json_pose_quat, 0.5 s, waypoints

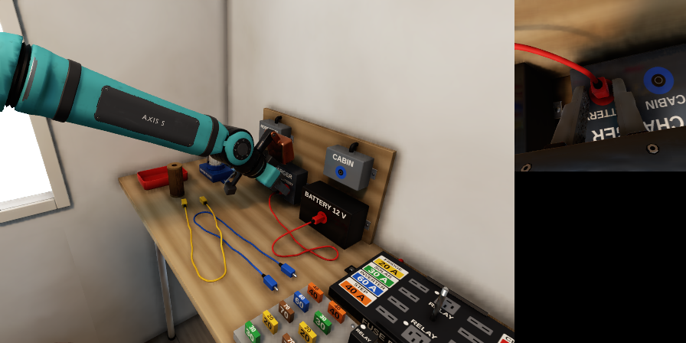R 707 259 58, 68 24 -69, -34 94 0, 26. Camera 441 -390 436, 26 86 -43, 96 -27 3
{"arm": {"position": [0.707, 0.259, 0.058], "rotation": [0.386, -0.158, 0.906, 0.068], "gripper": 0.026}}

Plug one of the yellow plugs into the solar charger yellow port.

{"arm": {"position": [0.656, 0.243, 0.080], "rotation": [0.370, -0.315, 0.864, 0.133], "gripper": 0.029}}
